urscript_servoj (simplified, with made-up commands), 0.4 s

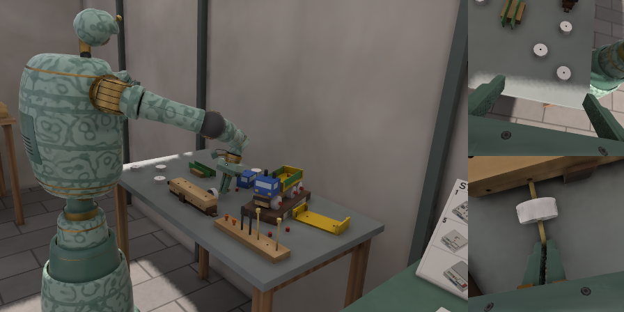R joints 78 38 -99 71 123 -98 63, 471 -280 33, -32 0 -95, 0 100 0, 5. L joints 65 82 -65 107 147 -84 -49, 399 322 225, 0 -64 -77, -100 0 0, 110. Torso joints 354. Base. Camera -445 -1438 658, 61 73 -31, 78 -63 4
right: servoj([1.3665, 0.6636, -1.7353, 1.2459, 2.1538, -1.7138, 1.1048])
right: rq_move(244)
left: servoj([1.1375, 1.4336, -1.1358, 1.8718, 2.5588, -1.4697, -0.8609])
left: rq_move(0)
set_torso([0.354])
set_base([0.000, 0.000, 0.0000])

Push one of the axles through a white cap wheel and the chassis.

right: servoj([1.3662, 0.6860, -1.7394, 1.2895, 2.1447, -1.7061, 1.1230])
right: rq_move(254)
set_base([0.000, 0.000, -0.0002])
